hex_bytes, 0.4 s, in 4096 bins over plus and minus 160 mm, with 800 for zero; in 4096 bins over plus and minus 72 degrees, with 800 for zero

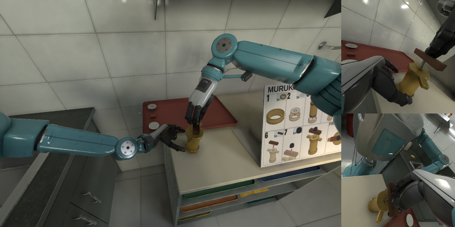R 92 286 309, 0 100 1, -71 1 -70, 16, tips 16 30 124, 23 61 125, 6 62 125. L 47 398 312, 90 42 -6, -7 1 -100, 52, tips 15 -1 124, 15 -93 125, 6 -43 74. Base. Head -10 40. Camera 454, 0 64 77, 100 0 0

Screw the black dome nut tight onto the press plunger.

8017FA84D7F57F860BFB97F07FD80280080080080080080080080080080080080074D800800800800800800800800800800800800800800
